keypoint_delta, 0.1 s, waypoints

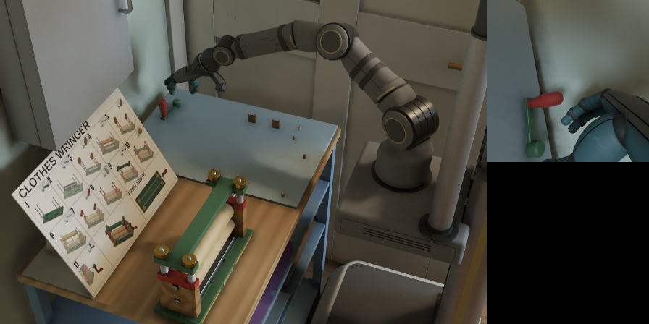R -183 1162 1672, -13 91 39, -99 -11 -8, 44, tips 13 11 104, 18 68 105, 4 68 106. Base. Camera 1249, -1 65 76, 100 1 0

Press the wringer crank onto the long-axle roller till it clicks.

R479539529498501503490496501t500500500i500501500 B500500500
